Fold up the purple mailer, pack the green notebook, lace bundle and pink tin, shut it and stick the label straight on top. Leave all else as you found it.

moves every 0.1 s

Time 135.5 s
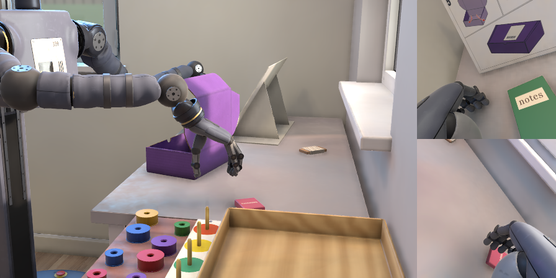C514 R505590544500600500596500530066t515506624i521587626m504587626r488588621l473589609e404539522 L512605791500600500402500479071t515495625i521409626m504409625r487406622l473409608e424572744

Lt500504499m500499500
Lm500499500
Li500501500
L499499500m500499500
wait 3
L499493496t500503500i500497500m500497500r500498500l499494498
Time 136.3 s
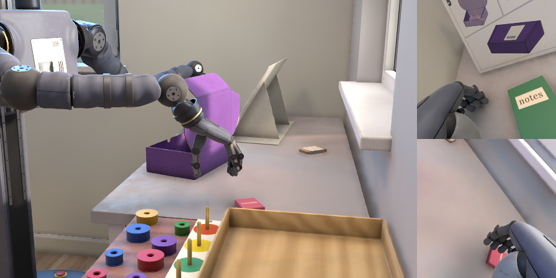C514 R505590544500600500596500530066t515506624i521587626m504587626r488588621l473589609e404539522 L512605791500600500402500479077t515499624i521408625m504407625r487406622l473409608e424572744

L499487491i500496500r500497500
L499485489t500505500i500495500m500495500r500495500l500493497
L499487488500501500500t500503500m500497500r500497500l500496498
L499491483500504500500t500505500i500495500m500495500r500495500l500495498
L499495478500508500500t500503500i500497500
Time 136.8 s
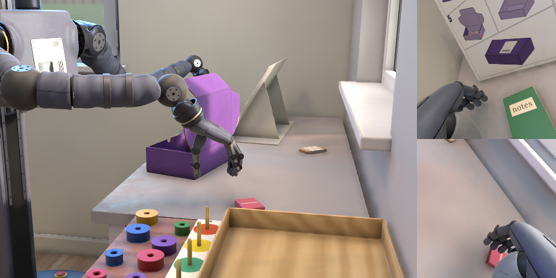C514 R505590544500600500596500530066t515506624i521587626m504587626r488588621l473589609e404539522 L511599785500600500402500482089t515505624i521401625m504402625r487401622l472401605e422573744

L498498476500510500500t500505500i500496500m500495500r500495500l500496498
L498499475500511500500
L498499475500511500500t500504499i500496499m500495500r500495500l499496498
L498500477499509500500
L499500485499506500500
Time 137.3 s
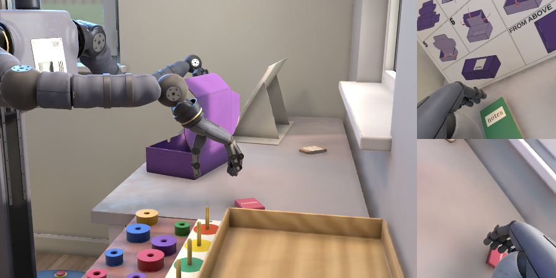C514 R505590544500600500596500530066t515506624i521587626m504587626r488588621l473589609e404539522 L510598771500600501400500501096t515511623i521395624m504395625r487393622l472396603e419576742

hold
hold
hold
L500507500
L500513500
